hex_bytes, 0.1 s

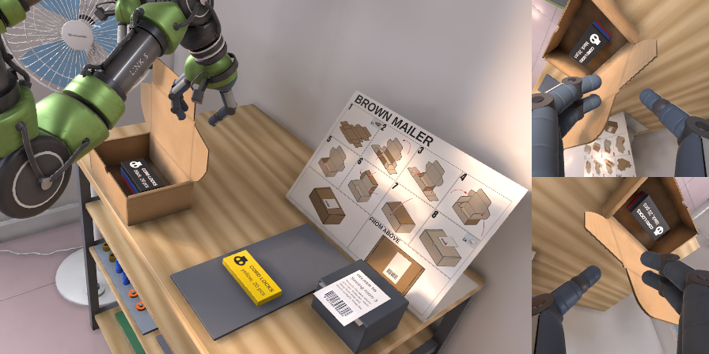R -66 409 791, -16 93 32, -98 -18 4, 42, tips 0 -29 145, 12 29 147, -12 30 147. L -218 409 997, 25 93 -25, 27 18 95, 40, tips 0 29 145, 12 -28 146, -12 -28 146. Base. Camera 1433, 9 56 83, 99 -15 0

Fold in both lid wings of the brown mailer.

8038058A9800800800B358007E080680081780680081080680F8018B1800800800AF0800800800800800800800800800800800800
